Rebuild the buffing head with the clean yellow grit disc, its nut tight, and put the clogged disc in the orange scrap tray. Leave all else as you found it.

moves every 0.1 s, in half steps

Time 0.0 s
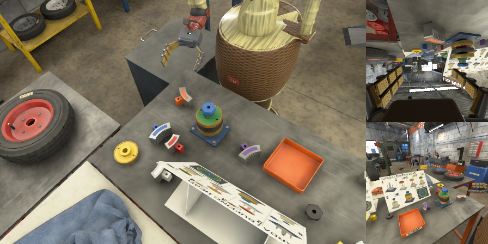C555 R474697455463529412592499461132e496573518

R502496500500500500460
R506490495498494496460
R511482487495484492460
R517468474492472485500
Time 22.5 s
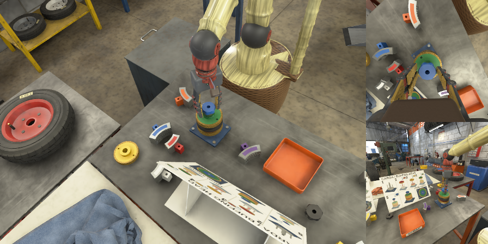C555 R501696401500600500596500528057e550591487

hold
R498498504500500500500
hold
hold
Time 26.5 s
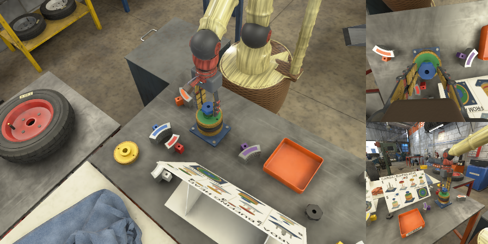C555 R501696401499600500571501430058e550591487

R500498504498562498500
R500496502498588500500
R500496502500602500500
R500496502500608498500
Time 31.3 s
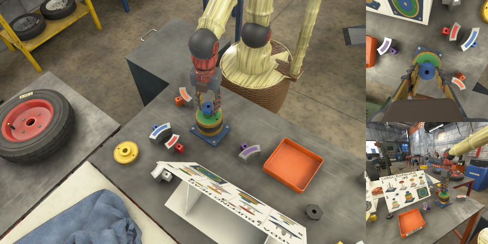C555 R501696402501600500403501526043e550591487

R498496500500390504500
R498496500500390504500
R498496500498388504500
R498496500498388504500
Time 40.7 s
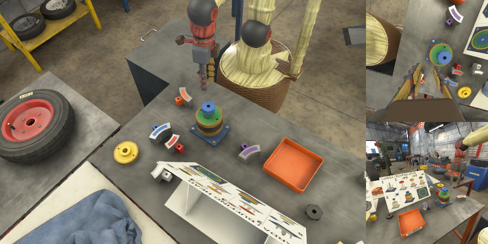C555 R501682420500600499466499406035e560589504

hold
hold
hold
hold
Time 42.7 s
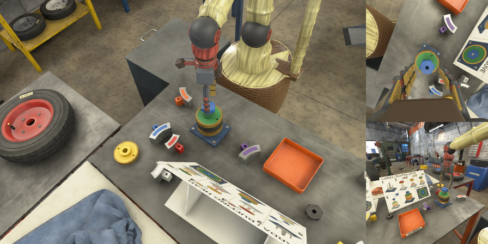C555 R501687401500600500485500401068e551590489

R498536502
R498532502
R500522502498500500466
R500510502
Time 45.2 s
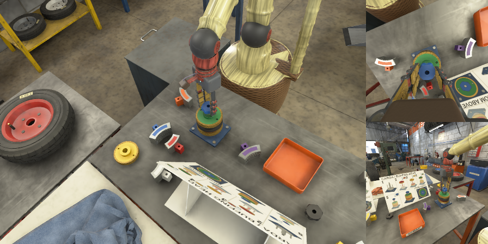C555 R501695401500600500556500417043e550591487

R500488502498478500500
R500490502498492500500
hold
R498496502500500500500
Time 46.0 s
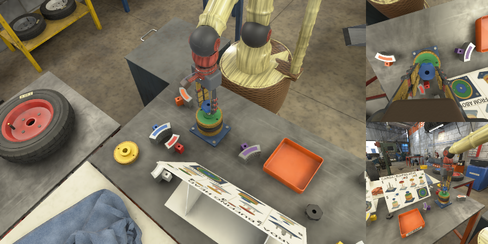C555 R501692401500600500561500421043e551591488

R500452504500504500500
R501444508500512500500
R500446518500522500500
R499456530500530500500
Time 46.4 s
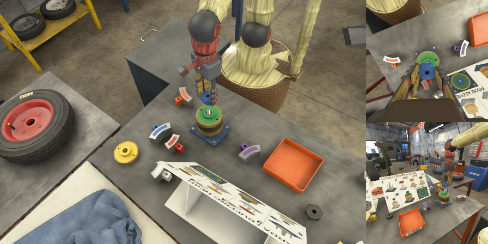C555 R501682403500600500551500414043e553589492

R498474540500534498500
R499490544500536498500
R498502553500538500500
R498506561500538500500
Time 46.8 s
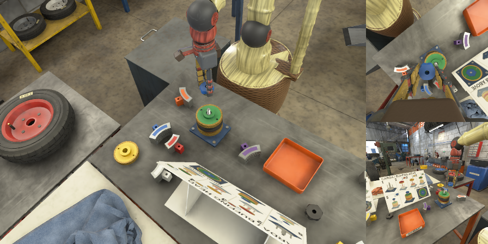C555 R501681413500600499526499403043e556589499

R499508566500538500500
R499510564502536500500
R498516557502536500500
R499522548502536500500
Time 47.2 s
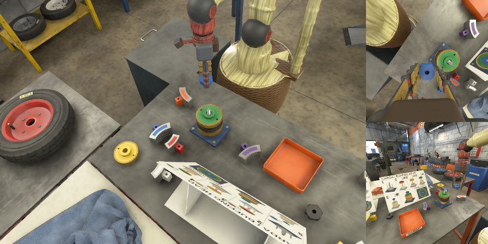C555 R501684426500600499498499400043e562589506

R499528542502538500500
R500532536500538500500
R499538528500536500500
R500544522500536500500
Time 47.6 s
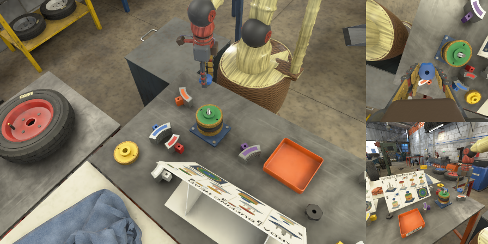C555 R501692432500600500471500404043e564590509

R500550514500536500500
R499554508500538500500
R500558504500538500500
R500560502500536500500
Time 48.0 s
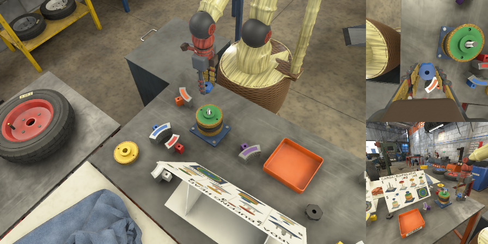C555 R501705434501600500445501416043e562591506

R500562502498536500500
R500562502498536502500
R500564504498526500500
R500562502500514500500
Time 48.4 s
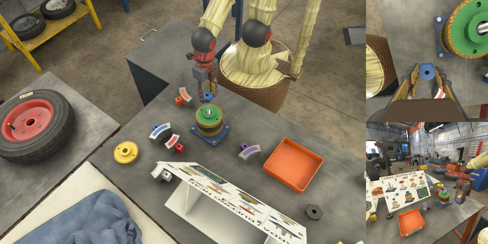C555 R501720434500600500428500430043e558592501

R498550502500506500500
R500534502
R500516504
R502508504
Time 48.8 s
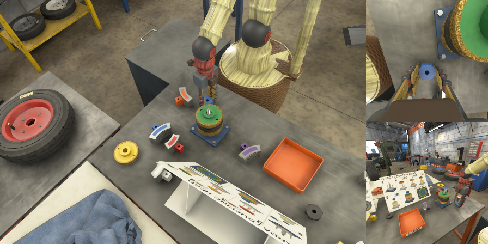C555 R501727434500600500427500431043e554593497

R500502502
R500502502
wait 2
R500502502500500500520
R500500502
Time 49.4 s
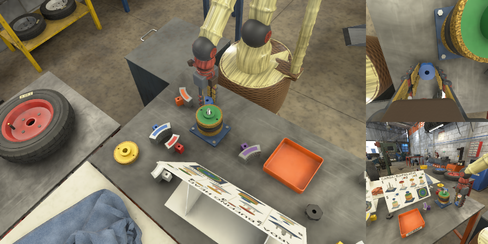C555 R501727434500600500427500431043e554593497

hold
hold
hold
hold
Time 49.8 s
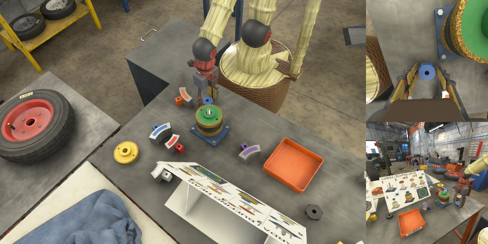C555 R501727434500600500427500431060e554593496

hold
hold
R500486502
R500470502498502500500
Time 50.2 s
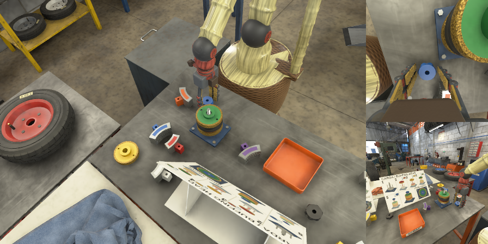C555 R501726434500600500427500431063e554593497

R500450504498506498500
R500438504496512498500
R500434502494522499500
R500436502492530499500
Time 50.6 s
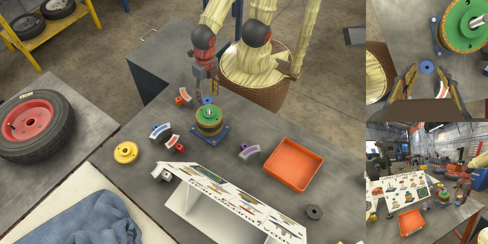C555 R501715434500600497421498439063e560591503

R500436502490532499500
R500438502490532499500
R500438502490534497500
R500438500490534497500
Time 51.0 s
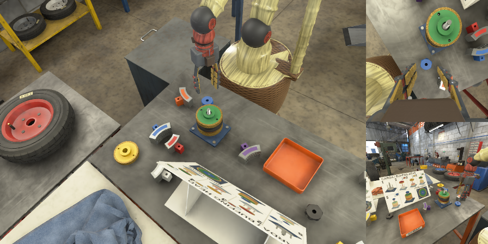C555 R501702434499599489408495460063e567591511

R500444496490534499500
R501450492490534499540
R502456486490532497540
R502462480490532497540
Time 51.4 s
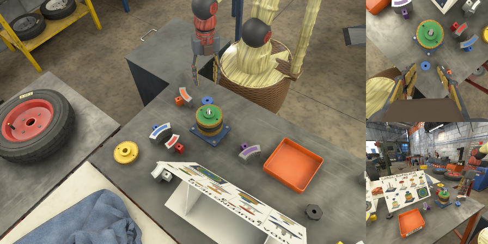C555 R501691431497598483401494485063e572591516

R501468470490534499540
R504474461490534499540
R505482455490532497540
R507488449490532497540
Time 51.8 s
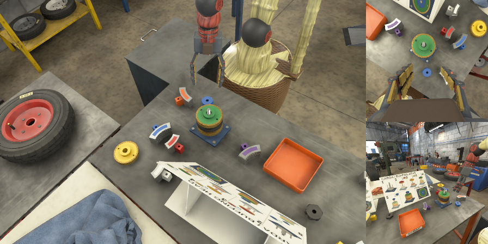C555 R502686423492597477401495511085e571591517

R506494445490532499533
R506496445488534499500
R505496449488534497500
R505500457488532497500
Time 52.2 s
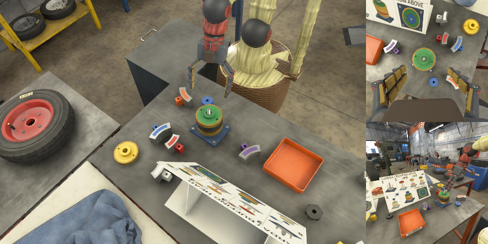C555 R503686411487595473407497536118e566591514

R500514464490526499500
R497524470492520499500
R494528483494512499500
R495524492
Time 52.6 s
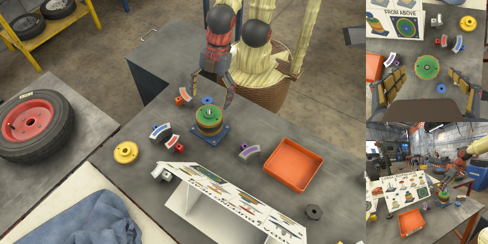C555 R502690404483594471414500551118e563590510

R496514498
R498506500
hold
hold
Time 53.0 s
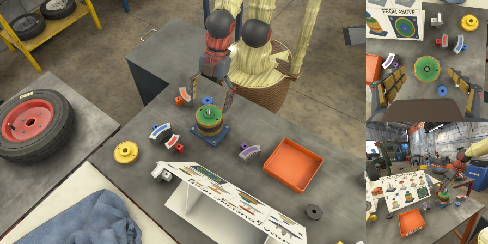C555 R502693403483594470414500550118e563591509

R500498502
hold
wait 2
R498510502
R498524498
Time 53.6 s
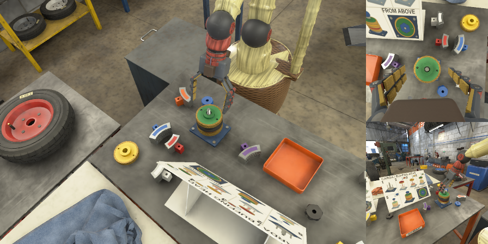C555 R502695403483594470414500550118e562591508

R495544494
R493552493
R495546494
R498530496500500502471
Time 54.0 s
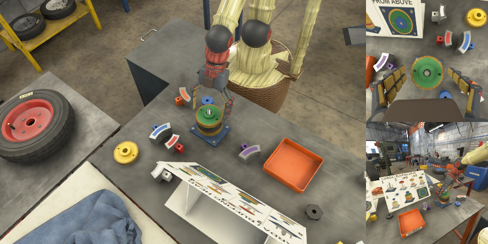C555 R501705401483594471414500550118e559591503

R498516500
R498508502
R498502502
hold
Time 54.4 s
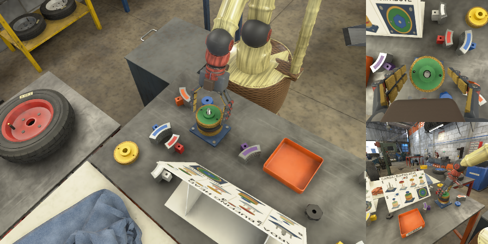C555 R501707401482594471414499550112e558591501

R500498502
hold
hold
hold
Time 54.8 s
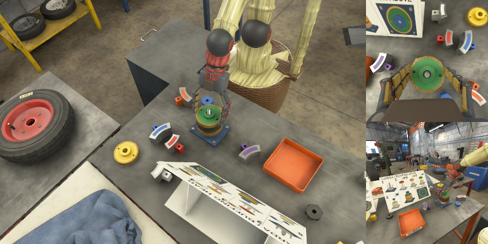C555 R501707401482594471414499550100e558591501

R500486504
R500472504
R500444504
R500422504
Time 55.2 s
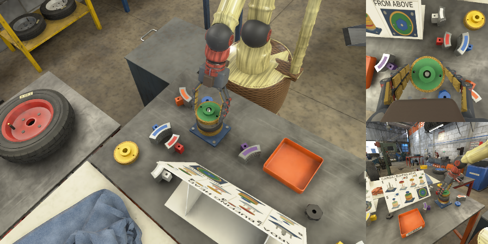C555 R501700401483594471414500550099e559591503

R500410504
R505412506
R526430513500496500500
R553450524500490500500
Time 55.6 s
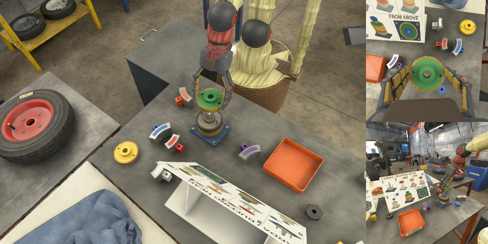C555 R503686402483594471413499549099e563590510

R576480534498484500500
R589502541498482498500
R591522540500480498500
R586532537502480498500
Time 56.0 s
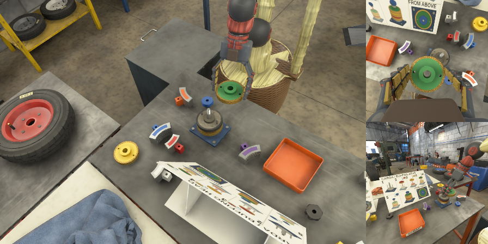C555 R523687410486594468407499537099e568593525

R574552532502482498500
R559570526500488498500
R538586518500494498500
R519594510
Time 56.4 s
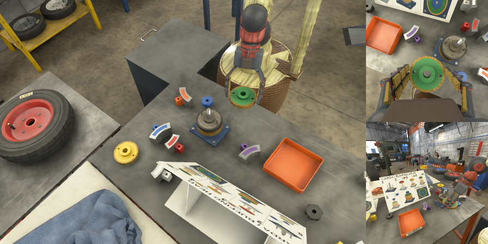C555 R534703415489594467405499530099e566595530

R507598505
R500596504
R500584504
R500568504
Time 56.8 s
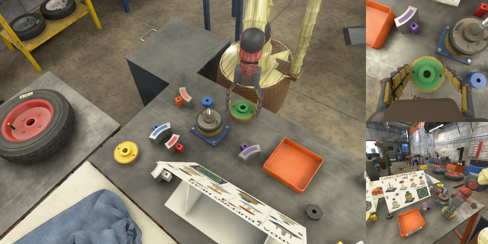C555 R534721415489594468405499530099e563594519

R500546504
R498528504
R498514502
R500506502
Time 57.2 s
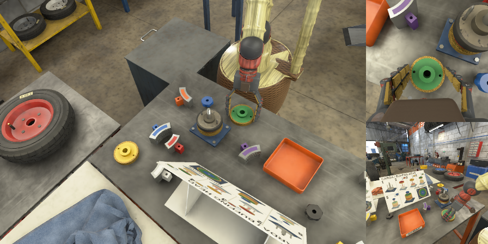C555 R534730415489594467405499530099e562595513

R500500502
hold
hold
R500500502500500498519
hold
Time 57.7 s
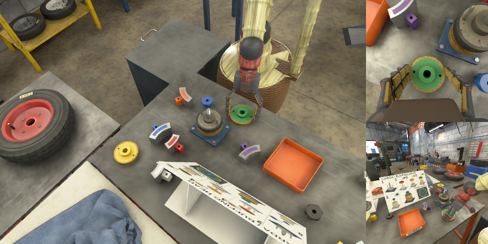C555 R534730415489594467405500530099e561595513

hold
hold
hold
hold
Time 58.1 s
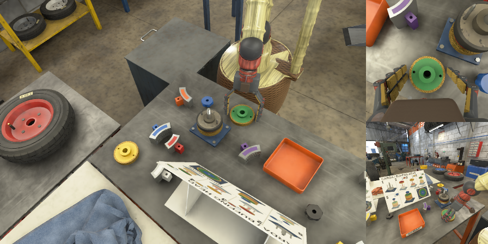C555 R534730415490594467405500530116e561595512

hold
hold
R498482504
R498466504
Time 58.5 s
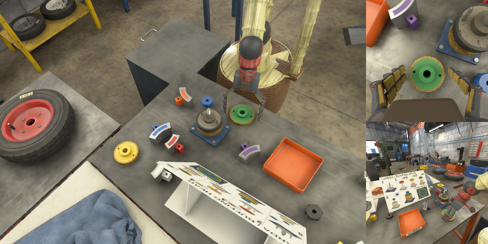C555 R534728415490594467404500530119e562595514

R500438504498502500500
R500414502498504500500
R500396502498508502500
R496390500498510502500
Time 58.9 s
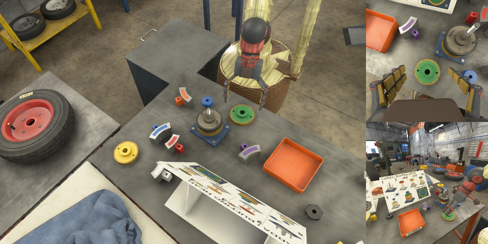C555 R534710415488593466406500533119e565595526

R484390498496512502500
R467396493496514500500
R436422485496514500500
R411450475498514502500
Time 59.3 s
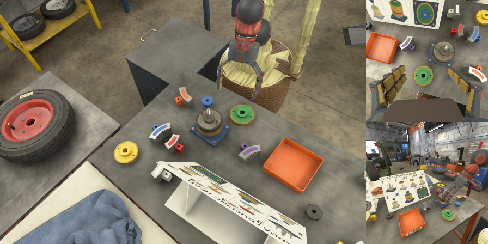C555 R527692413485592464409500541119e568595532

R394476471498512502500
R394494471496512504500
R413522475496512504500
R441542478496510504500
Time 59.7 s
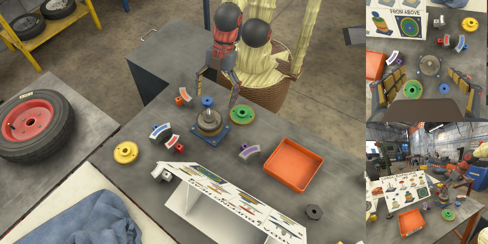C555 R505693406481591464413501549119e567592517

R468542485
R487530491
R496518496
R498512500
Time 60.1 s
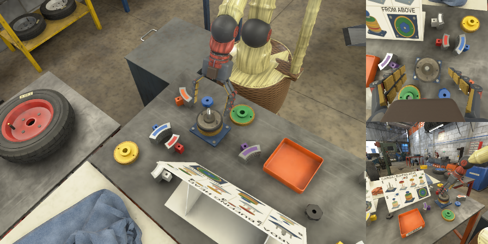C555 R503699404479591464414500550119e564592511

hold
hold
hold
R498510500
